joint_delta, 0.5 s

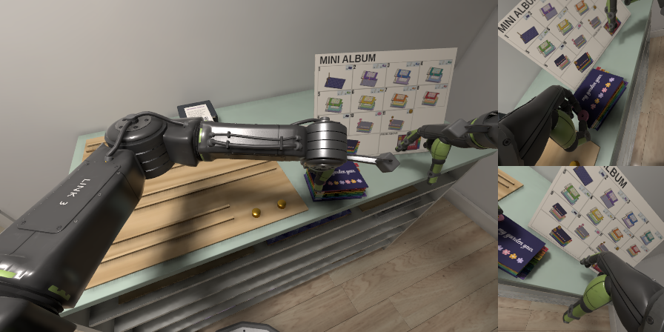R joints 86 73 -80 101 78 -61 19, 521 -366 897, 0 0 -100, 98 19 0, 96, tips 15 -11 123, 24 104 125, 7 106 126, -10 40 66, -21 39 59. L joints 86 2 -87 93 51 -83 79, 469 -133 857, -2 -4 -100, -97 24 1, 9, tips 17 -30 107, 18 -63 108, 6 -44 68, -10 -41 60, -21 -41 55. Torso joints 306. Base. Head 6 46. Camera 103 5 1276, 69 7 -72, 10 -100 0

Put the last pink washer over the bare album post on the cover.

Rt500500500i500501500m500500500r500500500l499500500 L500500485498498513508497t500499499i500502499m500500500r500500500l501500500 B500500500
